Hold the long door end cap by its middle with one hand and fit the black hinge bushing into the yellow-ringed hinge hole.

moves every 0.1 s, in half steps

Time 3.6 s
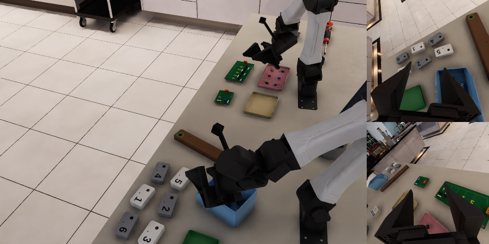C541 R554694571414533462473534590075 L499683412426558534567556548075

hold
L502502502497508503500
L505506505489522506497
L506510509480538511500
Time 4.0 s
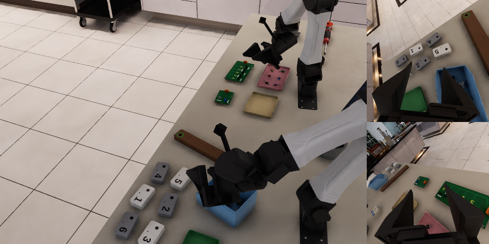C541 R554694571414533462473534590075 L500684412428558539570560539072

L508510510474552514492
L511510512470558515500
L513510512471562517492
L515512511471560517500
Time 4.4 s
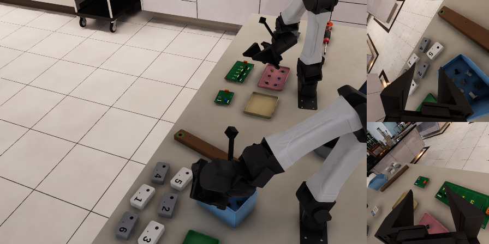C541 R554694571414533462473534590075 L502687415441560553569572496056

L515514511470560515493
L516514509470560515500
L516514509470560515492
L519516510470562515500
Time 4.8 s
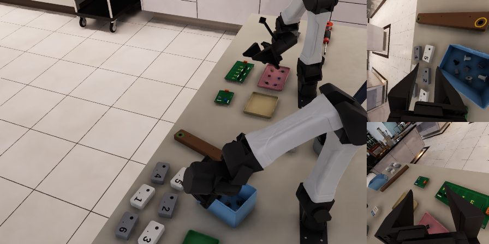C541 R554694571414533462473534590075 L505690416457567560551573454041

L518516508472562514492
L518516506472560512500
L518516506470562515495
L518518506468562515500
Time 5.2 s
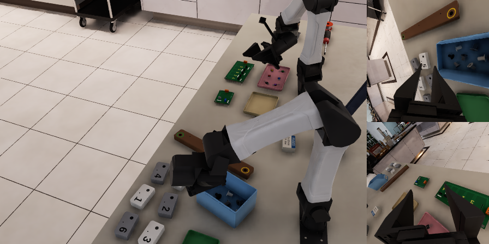C541 R554694571414533462473534590075 L508693418473575560522566428028

L517520502468562515500
L517520502468562513500
L515520501468562513500
L513520503468562515500
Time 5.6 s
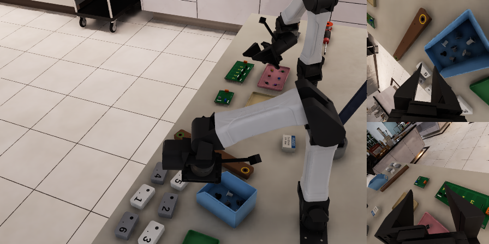C541 R554694571414533462473534590075 L511698418490586549476546414028

L511520502468560515500
L509520502468560515500
L506522501468562515500
L504522501468564515500
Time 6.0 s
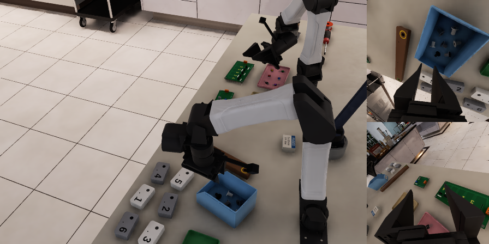C541 R554694571414533462473534590075 L513702419497594533438524425028

L504522499468562515500
L502516502472554512500
L504514499479540509500
L504510499487524505500
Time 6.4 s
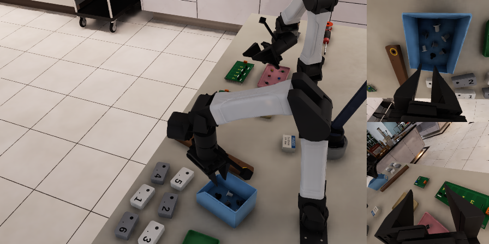C541 R554694571414533462473534590075 L513705419496598518416507446028

L503508497492514502500
L502504498496508501500
hold
hold
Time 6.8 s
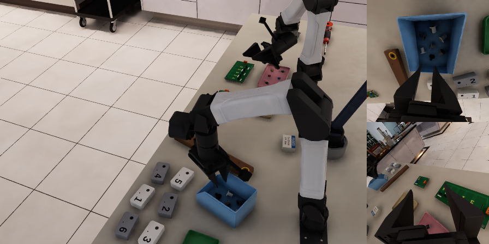C541 R554694571414533462473534590075 L513706419496599516413505450028

L500506500500502502500
L500524498502502508500
L499542494503502516500
L497548495506504517500
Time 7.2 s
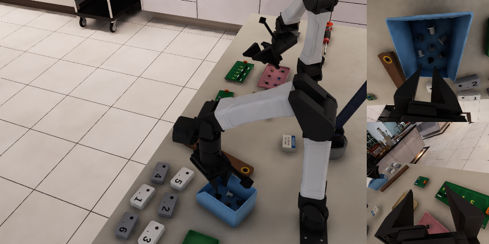C541 R554694571414533462473534590075 L513711418490598517413500451028

L495544495506504517500
L495536495505502511500
L499530496
L500524498
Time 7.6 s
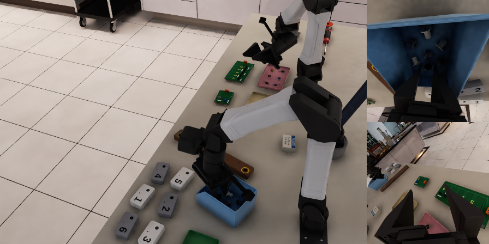C541 R554694571414533462473534590075 L512718418484597520412496452028

L500518500
L500514500
hold
hold
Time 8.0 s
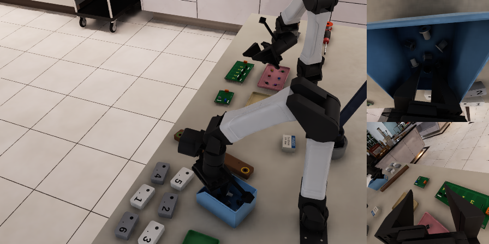C541 R554694571414533462473534590075 L512720418484597520412496452028

L502506500500500498472
hold
hold
hold
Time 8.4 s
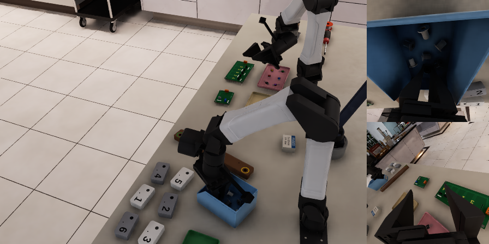C541 R554694571414533462473534590075 L512720418484597520412495452017

hold
hold
L505480503500512498500
L506450509500528498500
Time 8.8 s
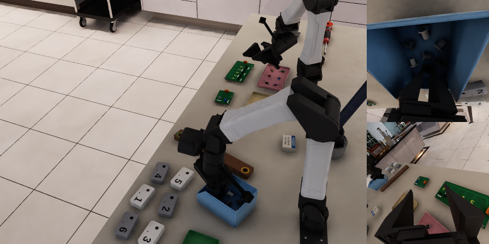C541 R554694571414533462473534590075 L513718418486597520410496457017

L503416516498542498500
L504396526498552500500
L514400544498558500500
L528420561498560500500
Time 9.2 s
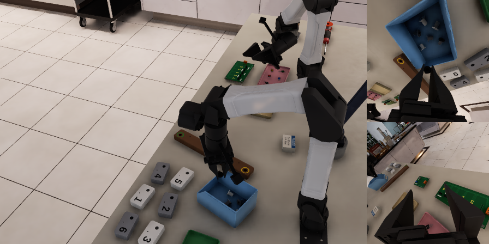C541 R554694571414533462473534590075 L514700425494597522400496491017

L542458579498560500500
L550494589498558500500
L553518595498558498500
L553526595498560498500
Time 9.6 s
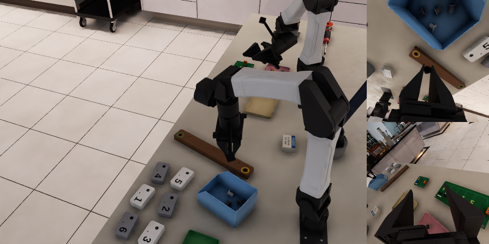C541 R554694571414533462473534590075 L524699443503598522405496530017

L551530591496558501500
L552530597496560501500
L552530597498560500500
L552532595498560500500
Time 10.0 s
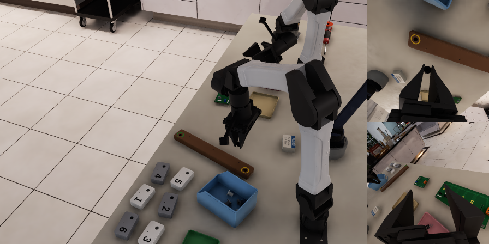C541 R554694571414533462473534590075 L534705462510598518424496565017

L553532593498558500500
L553536595496558501500
L553540593498554502500
L552546587498544502500
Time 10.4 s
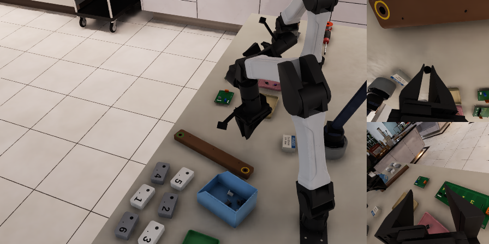C541 R554694571414533462473534590075 L545712481514598512454496589017

L544542568498528500500
L531536548
L518526527
L506524511
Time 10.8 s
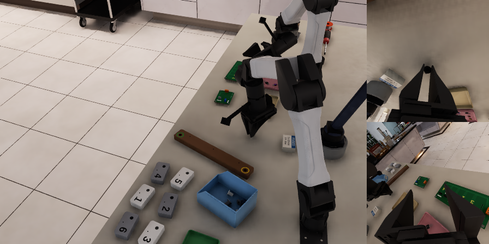C541 R554694571414533462473534590075 L550718489515598510461496592017

L503520503
L502516500
L500512498
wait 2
R491500498513490503500 L502512498498500500514
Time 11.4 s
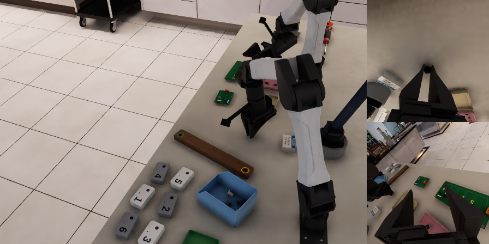C541 R554694571414533461472533590075 L550720490515598511461496592017

R482498494528478506500 L500508498
R471496490547462510500 L499494496
R464496485560450513500 L499478506
R455496483572438519500 L497456507502490500500
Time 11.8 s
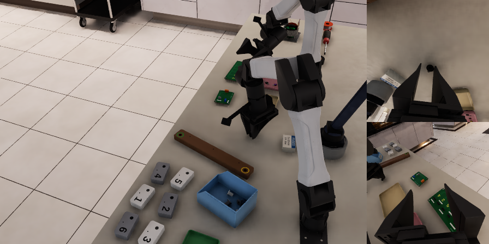C541 R548693568424542451446499584075 L550717488515598508460498592031

R451496482577432522500 L495442507499478496497
R449496481575426527500 L497444507496456493500
R449496481574422531497 L497454505491434488500
R449496481570420532500 L496474499486414481500
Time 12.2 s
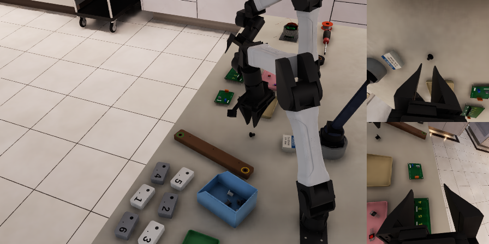C541 R537692565441558443419452535072 L550707489518598511432505573028

R451496482566418533500 L495488497481404478500
R449498482565414535500 L497494497478396474500
R449500482563412537500 L498496500478396474500
R449502481560410538500 L496496501476398475500
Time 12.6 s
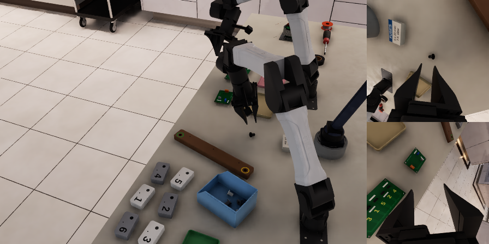C541 R527692562459572444435434462072 L549706489526596513404525510028

R447502481557410537500 L496498501474398475500
R447504483555408537500 L496500501474398473500
R449504482553406536497 L496500499471400471500
R448504485551404536500 L496500501471398470500
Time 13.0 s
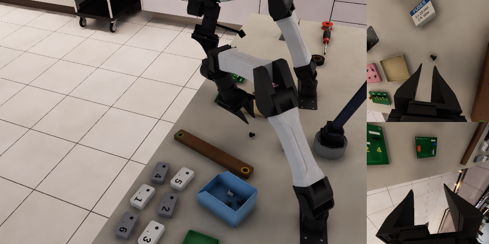C541 R516692559473584452493449414069 L548705489533593517427537442028

R448506485548404534500 L498502498469400470500
R448508485547402535500 L497508497466400468500
R447508483544402533500 L496506499466404468500
R445508483544400531500 L496504501469408470500
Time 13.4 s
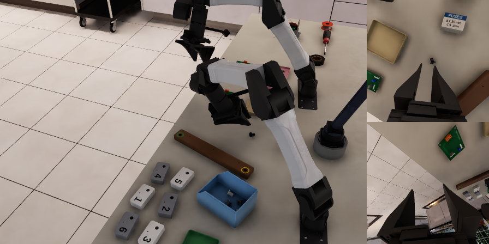C541 R505693556479591465560484422069 L547707489540589520489527404028

R446508485544400531500 L496504501474418473500
R446510485543402529497 L496504501479434478500
R448512485541404528500 L498506500484452483500
R452510486538414524500 L498504500490470490500
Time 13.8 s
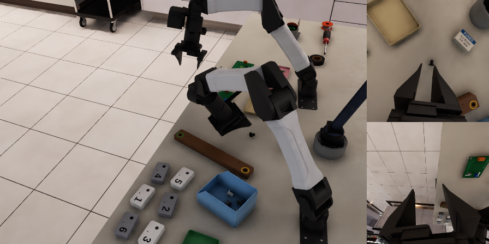C541 R495696554479596479596516477066 L547709489543587525532511406028

R459508489533426519500 L500500498495484495500
R467502491524444515500
R478498493517460511500
R489496496510480506500
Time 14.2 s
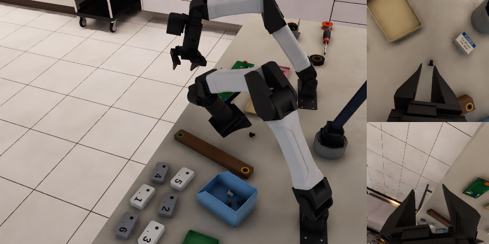C541 R489697553477596487596525514066 L547709489543587525536509407028

hold
R500496498500498502500
hold
R499496496
hold
L502502498502500502500
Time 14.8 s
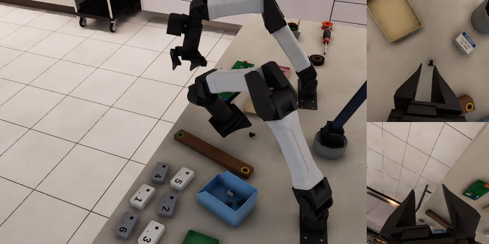C541 R489697553477596487596525516066 L547709489543587525536509407028

L507510492505502503500
L508522488505502503500
L508530488503502503500
L506536490503502505500
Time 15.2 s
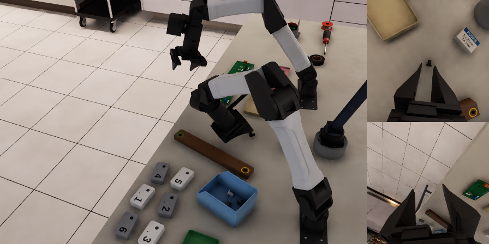C541 R489697553477596487596525516066 L549715487541587526535511407028

L504536491
L505530495503502503500
L502522498
L500514500
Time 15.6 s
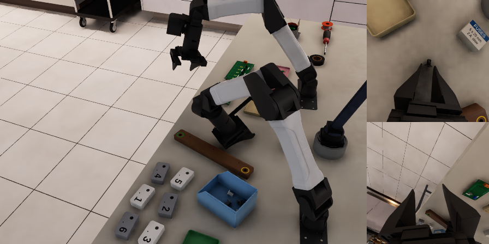C541 R489697553477596487596525516066 L549720487540588527534514407028

L502512500
hold
hold
hold
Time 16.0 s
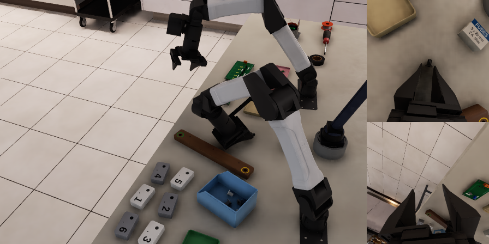C541 R489697553477596487596525516066 L549720487539588528534514407028

L502506498498502498472
hold
hold
L502504498500500500500
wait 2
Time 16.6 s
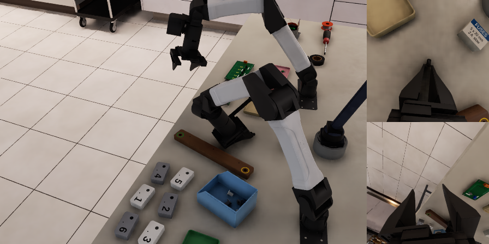C541 R489697553477596487596525516066 L549721487540587527533514407017

hold
R502496473 L497496486496502511500
R508500445500498502500 L494484473495506524500
R515504417500492500500 L489472457492510537500
R518506406500486498500 L488464454493512542500
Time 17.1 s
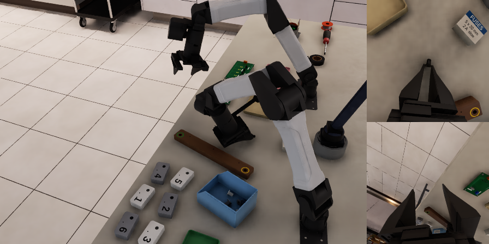C541 R490698543477596486595525518066 L548718482529593523528514405017

R521506397500480498500 L487460448491512545500
R522506397500476498500 L486462446491512545500
R522506397500472498500 L484468444492512547500
R522508395500470498500 L483470440492514547500
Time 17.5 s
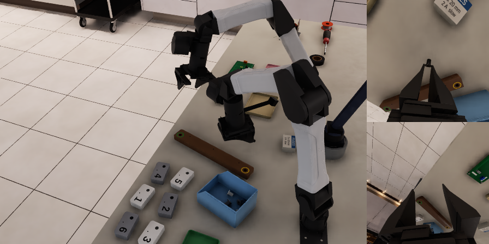C541 R494700522482597482592523533066 L545710471500599515515515402017

R522508395498472498500 L481474441493514544500
R522510393498472498500 L479476441494514546500
R523514391499470496500 L479478441494512546500
R521518391499470496500 L480484439494512546500
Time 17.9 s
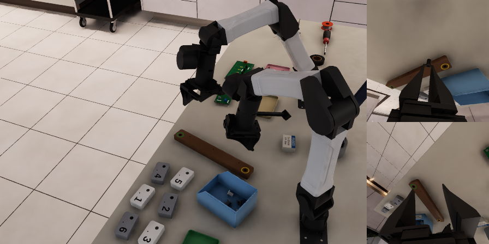C541 R498701501487597478584523550066 L541705459471595510503512401017

R522518393499472496500 L480494439494514546500
R524518394499472496500 L485504442493514544500
R524522392499470496500 L488508455493510534500
R523526399499474496500 L494510471497508523500
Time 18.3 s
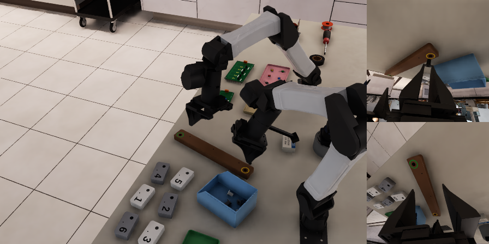C541 R502705480493597475573522565066 L539705447446584508493506400017

R519524420500484498500 L495506487499506515500
R515518446502492498500 L497504495500504508500
R509512465 L496500501
R504506481 L498498502503502503500
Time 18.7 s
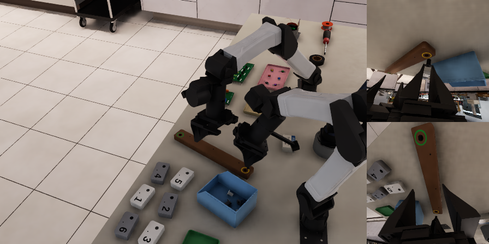C541 R504708468496597475568521571066 L538706444441580508491504400017

R502504491
R501504496 L498500500
hold
hold
hold
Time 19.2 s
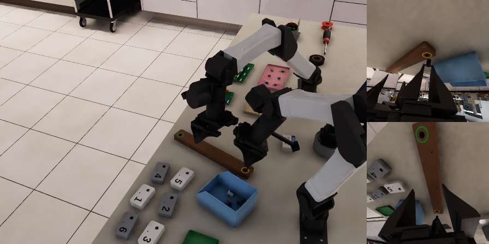C541 R504708467496597475568521571066 L538706444440580509490504401017

R508526498508502492500
R514548497515502484500
R516558497519502482500
R514550499517502484500
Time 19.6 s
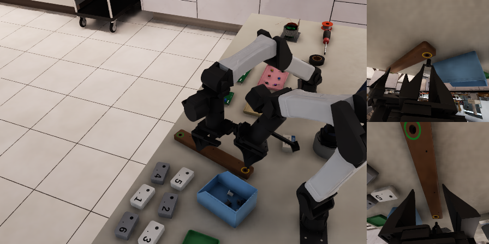C541 R507716466505598484570508571066 L538706444440580509490504401017

R510536500512502489500
R504526501
R502516500
R503514497
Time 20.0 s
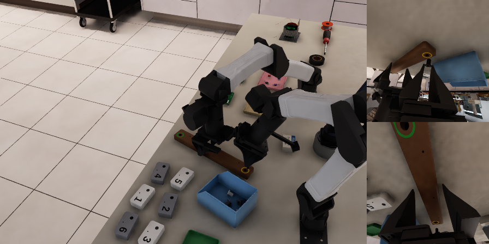C541 R507720466508599487571504571066 L538706444440580509490504401017

hold
hold
R500502500
R500502500500500500460
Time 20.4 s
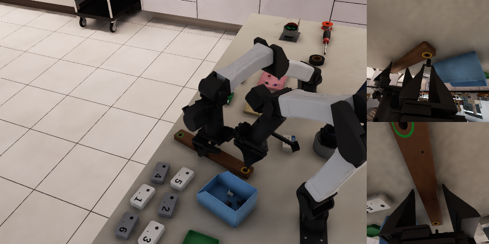C541 R507721467509599487571503571064 L538706444440580509490504401017

R502502498500500500460
R502502498500500500460
R502500498500498500490
R503502497500498500490
R502500498500500500490
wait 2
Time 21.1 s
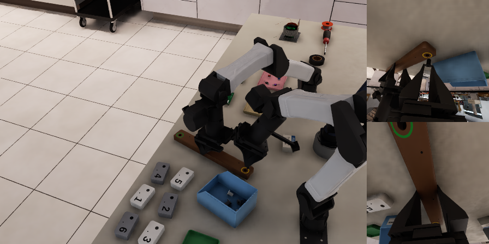C541 R507721467509599487571503571042 L538706444440580509490504401017

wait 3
L497512503495506503500
L495522505491508506500
L497524503493506504500
L500516500496504501500
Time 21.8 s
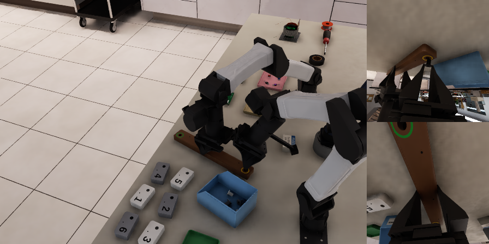C541 R507721467509599487571503571042 L537709445439579509487500401017

L500510500
hold
L502504500
hold
L502504498
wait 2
L502504500
L502506500
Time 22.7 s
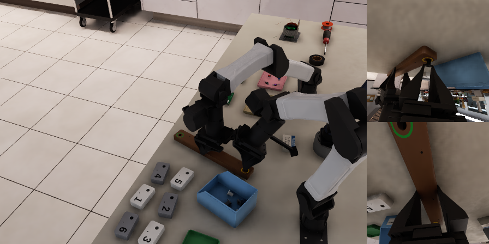C541 R507721467509599487571503571042 L537710445439578509486500401017

L500506502500500500500
L499508504
L499508504
L499508504500500500500
L502510502505500503500
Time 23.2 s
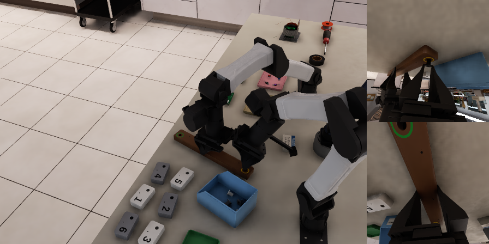C541 R507721467509599487571503571042 L537710446438578509486500401017

L507512496510500508500
L510514490510500510500
L512520487508502508500
L511524485503502505500
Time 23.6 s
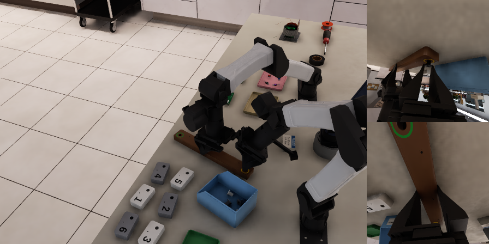C541 R507721467509599487571503571042 L538711446432572515486508401017

L509524486501502504500
L504516491
L501510494495500497500
hold
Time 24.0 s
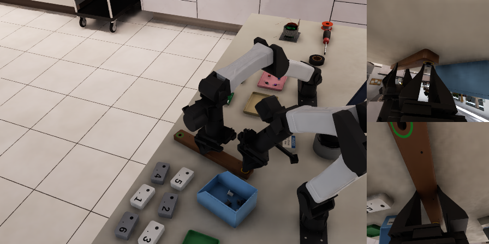C541 R507721467509599487571503571042 L537711445430569517486510402017

L503510497
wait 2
L502506498498500498500
L500502500498500500500
hold
L498502498500498500521
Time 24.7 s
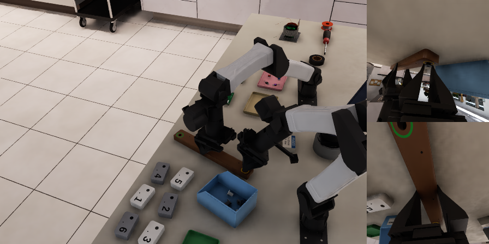C541 R507721467509599487571503571042 L537711445430569517486509401018

hold
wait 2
L500500500
L500492500
L500482498
